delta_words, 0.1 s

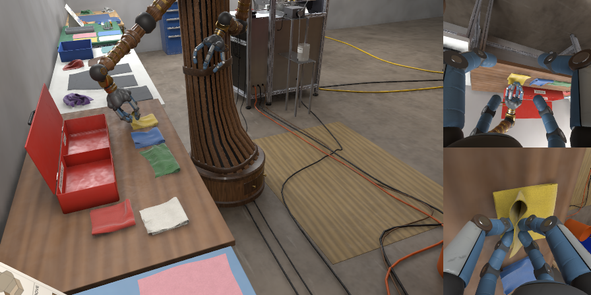R -473 712 1538, 41 90 14, 84 -31 -45, 13, tips 0 -17 178, 15 0 178, 0 16 178, -16 -1 178. L -111 550 1874, -43 81 -41, 90 42 -12, 99, tips 0 60 179, 59 0 179, 0 -59 179, -60 0 179. Base. Camera 1599, -2 51 86, 100 3 0

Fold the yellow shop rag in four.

R left 2 near 2 tipnear 1 tipleft 2 open 13t500493501i509500501m500509501r491502501 L right 0 open 1t500500500i500500500m500500500r499500500
